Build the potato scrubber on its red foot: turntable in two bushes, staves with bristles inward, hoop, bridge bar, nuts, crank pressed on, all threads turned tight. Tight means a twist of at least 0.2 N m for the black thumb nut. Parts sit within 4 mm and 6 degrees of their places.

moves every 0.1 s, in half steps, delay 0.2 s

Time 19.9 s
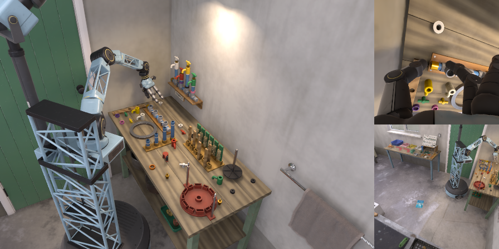C537 R437799740521598498569483430044t500465676i530625657m500533678r470625657e376679650

R559538533
R548530526
R530518516
R514508507
R504502502
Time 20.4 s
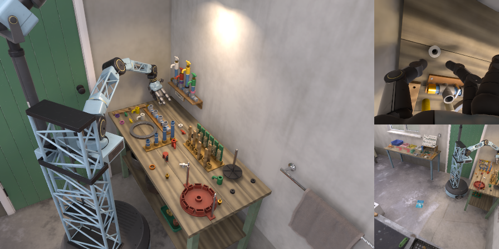C537 R451809749521598498568484429044t500465676i530625657m500533678r470625657e390697655

hold
hold
hold
R501500502
R504508507
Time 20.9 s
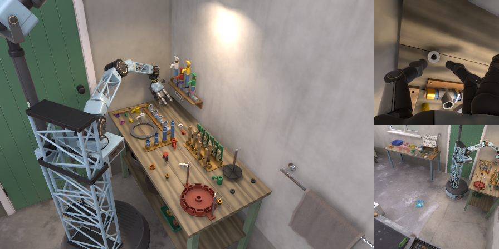C537 R453810750521598499569484429044t500465676i530625657m500533678r470625657e392699655

R509518511
R510526512
R508526512
R503522508
R502516503t500502500m500498500
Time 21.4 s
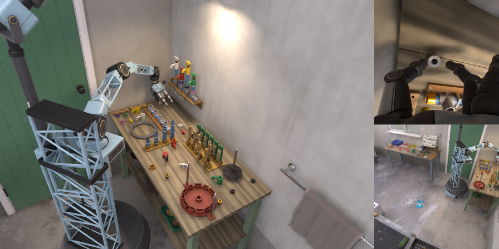C537 R455814752521598498569484429044t500465676i530625657m500533678r470625657e394703655

R502512499t500505500m500494500
R502510499t500505500
Rt500505500m500494500
Rt500505500m500494500
Rt500505500m500494500
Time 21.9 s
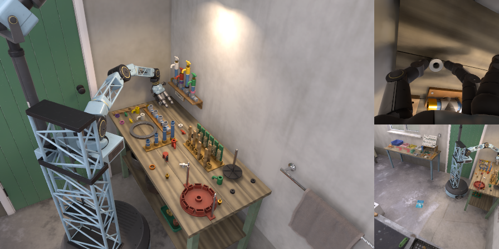C537 R455818753521598499569484429035t500469676i530625657m500528678r470625657e395708656

Rt500503499i500499501m500495498r500499501
Rt500507497i500496504m500488495r500496504
Rt500512495i500493506m500481492r500493506
Rt500514496i500492507m500480493r500492507
Rt500514496i500490508r500490508
Ri500493505r500493505
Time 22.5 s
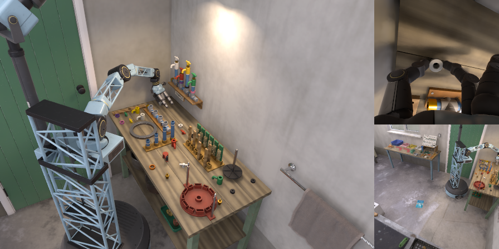C537 R455818753521598499569484429029t500471676i530621660m500524677r470621660e395708656

R498492497t500509497i500493505m500487496r500493505
R497478492t500505499m500492498
R490464478499498498500i500496503r500496503
R482458454499494498500
R477456431499492498500t500507498i500499501m500490497r500499501
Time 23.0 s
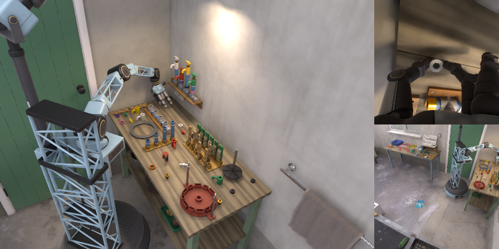C537 R455816752521598499569484429029t500472675i530609669m500524678r470609669e395706656

R481450412499494498500
R487446403499496498500t500509497m500487496
R493444397499496498500t500511497i500501499m500485495r500501499
R499444396498496501500t500512496m500482494
R502446394t500513496m500480493
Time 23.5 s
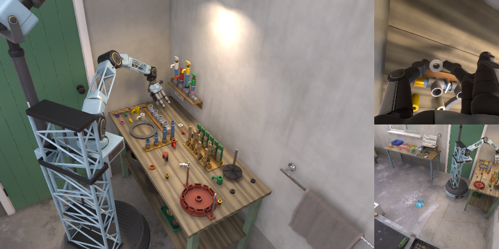C537 R451805735522597500572484432029t500471676i530606671m500524678r470606671e383679650

R509448392498498501500
R510450391
R513454391496498500500
R516458392496498500500
R519462390498496501500
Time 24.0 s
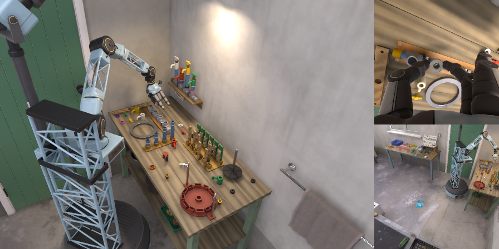C537 R452792708522598501574484434028t500472676i530603673m500524678r470603673e380653636

R523462388498496501500
R525464388498496501500
R527466392498496501500
R531466389498496501500m500482494
R534468390498496501500t500509497m500486496
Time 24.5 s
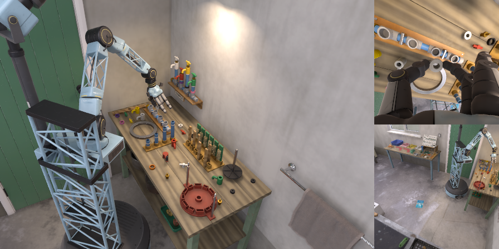C537 R456782681521598502576484437028t500472676i530603673m500524678r470603673e382634621

R534472390497496499500t500507498m500490497
R536474391497494499500
R538476390t500506498m500491497
R541478390498496501500t500507498m500489497
R542480392499494498500t500508498m500488496
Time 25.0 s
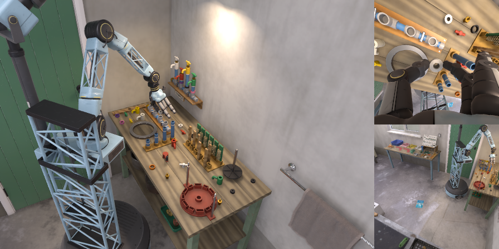C537 R464775653521598502579484441029t500472676i530603673m500524678r470603673e389620604

R545480392499494498500t500507498
R546478391500494500500t500509498m500486496
R547480393498494501500t500510497m500485495
R547480393498494501500t500512496m500483494
R546482394497494499500t500513496m500481493
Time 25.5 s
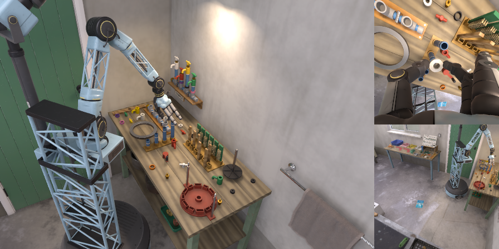C537 R475769626521598503582484445029t500472676i530603673m500524678r470603673e398611587

R547484393499496498500m500480493
R548488390499496498500
R549488392500494500500
R547490396498494501500
R545490400500494500500
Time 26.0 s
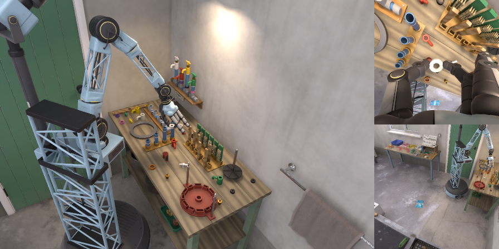C537 R486765599521598504585484449028t500472676i530603673m500524678r470603673e405606570

R541492402
R541492402500496500500
R543492401498494501500t500512496m500483494
R543494401497494499500t500510497m500486496
R542494399497496499500t500511497m500484495
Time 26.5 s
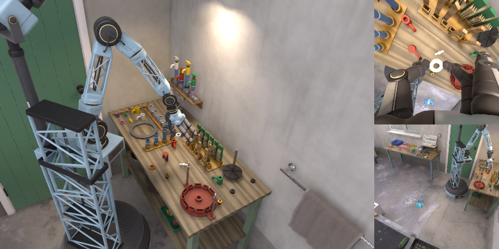C537 R497763573520598506587485453028t500472676i530603673m500524678r470603673e412604557

R541496397499496498500t500512496m500482494
R540498403500494500500t500513496m500480493
R537502410
R530502428498496501500
R521502448
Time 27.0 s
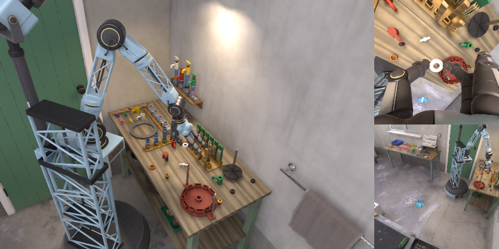C537 R507762548520598506589485458028t500472675i530603673m500524678r470603673e419605548

R512500471t500512496m500483494
R504500488t500507498m500489497
Rt500505499m500492498
hold
hold
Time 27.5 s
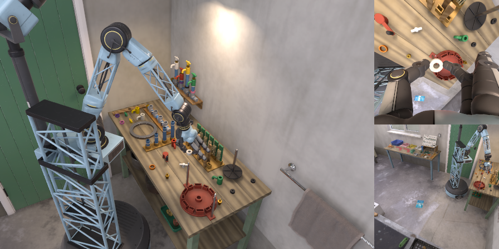C537 R512762537519598506590485460029t500472676i530603673m500524678r470603673e424606545

R506502487500498500500t500506498
R512504471
R522508445500496500500
R531512430500496500500
R537524417500494500500t500507498m500490497
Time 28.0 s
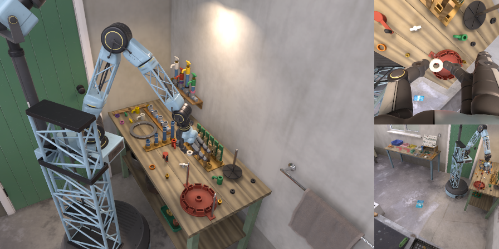C537 R513762534519598506591485460029t500472676i530603673m500524678r470603673e426607544

R538540411t500508497m500488496
R536562415500496500500t500507498m500491497
R531580423502496499500t500508497m500488496
R527594435t500509497m500486495
R523600440499498498500t500510497m500484495
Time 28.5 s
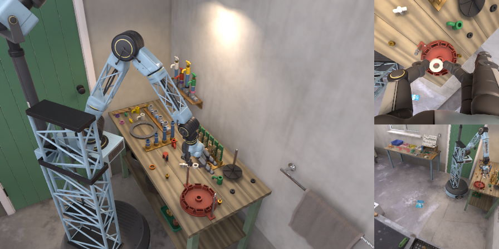C537 R522770514518598507592486464029t500472675i530603673m500524678r470603673e440613536

R520600449498498497500t500512497m500482494
R517596456t500513496m500480493
R513576465
R511552476
R506524491499498498500
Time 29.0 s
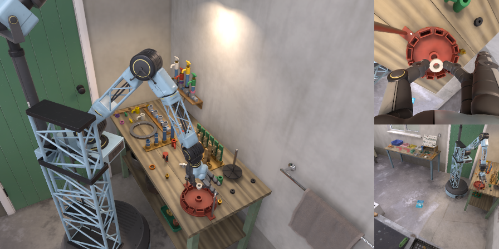C537 R527795500519598508593485466028t500472675i530603673m500524678r470603673e461627520

R502508496t500511497m500484495
Rt500506498m500490497
R498500501t500505499m500492498
hold
hold
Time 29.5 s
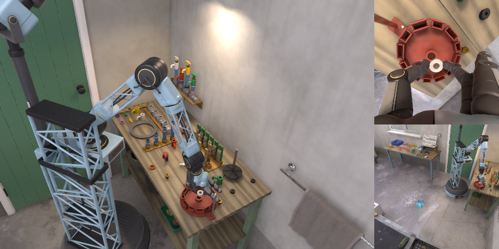C537 R529802497519598508593484467029t500472675i530603673m500524678r470603673e465632514

R500500500t500506498
hold
hold
R498514508502500499500
R495528515
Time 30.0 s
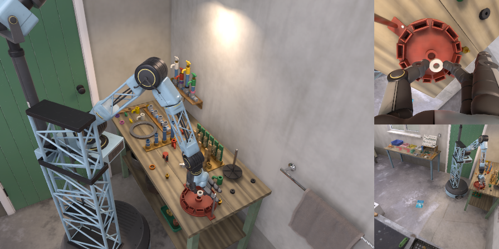C537 R529802497519598508593484467029t500472676i530603673m500525678r470603673e465632514

R494540513
R498536508
R498528504499500498500
R500518500
R500512500
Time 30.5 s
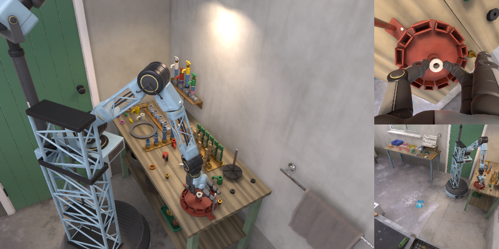C537 R528809499520598508593484467029t500472676i530603673m500525678r470603673e468636510

R500510500
R500508500m500491497
Rt500508498m500489497
Rt500510497m500487496
R499506498t500511497m500485496
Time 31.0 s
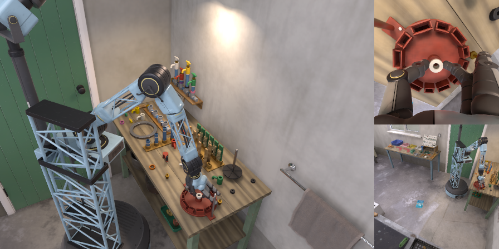C537 R528811499520598508593483467029t500472675i530603673m500524677r470603673e469638508

Rt500512497m500483495
R500500500t500513496m500482494
hold
hold
hold
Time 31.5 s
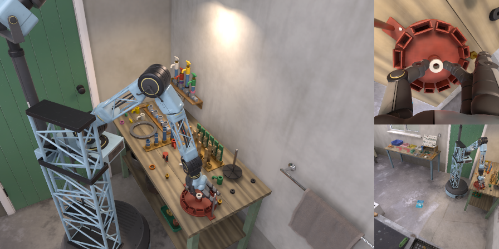C537 R528811499520598508593483467028t500472675i530603673m500524677r470603673e469638508

hold
R500500500
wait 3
Rt500510497i500504497m500486496r500504497
Rt500504499i500502499m500494499r500502499
Rt500499500i500501500m500500501r500501500
Rm500501500
Rt500499500
Ri500499500m500501499r500499500
Rt500498500i500502499m500503500r500502499
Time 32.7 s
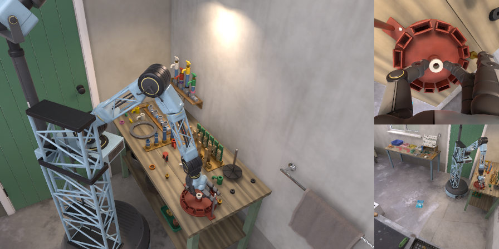C537 R528811499520598508593483467032t500470675i530603673m500526678r470603673e469638508

Rt500497500i500501500m500503500r500501500
hold
Rt500499500i500506496m500502500r500506496
Ri500511493r500511493
Ri500514490r500514490
Ri500512491m500501500r500512491
Ri500509492r500509492
Ri500505495r500505495
